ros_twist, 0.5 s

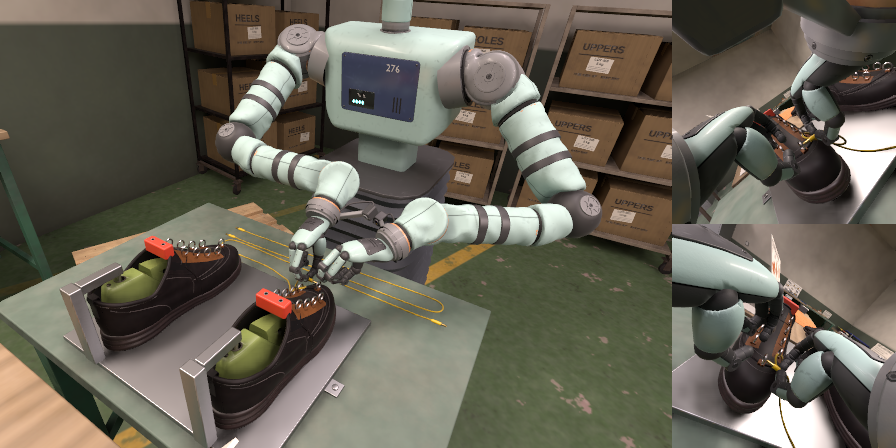R 497 80 74, 35 21 -91, 93 -17 32, 0, tips 14 32 90, 16 44 92, 5 37 53. L 498 123 90, 43 -40 -81, -79 25 -55, 6, tips 14 -26 90, 15 -53 92, 6 -36 62. Base. Camera 927 361 491, -76 -41 -50, -50 86 6

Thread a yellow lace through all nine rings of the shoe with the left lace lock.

right_twist: {linear: {x: 0.005, y: 0.032, z: 0.003}, angular: {x: 0.00, y: 0.00, z: 0.00}}
right_gripper: {position: 0.000}
right_thumb: {thumb_x: 0.000, thumb_y: 0.000, thumb_z: 0.000}
right_index: {index_x: 0.000, index_y: 0.000, index_z: 0.000}
right_middle: {middle_x: 0.000, middle_y: 0.000, middle_z: 0.000}
left_twist: {linear: {x: 0.009, y: -0.012, z: -0.019}, angular: {x: 0.02, y: -0.02, z: -0.02}}
left_gripper: {position: 0.006}
left_thumb: {thumb_x: 0.000, thumb_y: 0.000, thumb_z: 0.000}
left_index: {index_x: 0.000, index_y: 0.000, index_z: 0.000}
left_middle: {middle_x: 0.000, middle_y: 0.000, middle_z: 0.000}
cmd_vel: {linear: {x: 0.000, y: 0.000}, angular: {z: 0.000}}
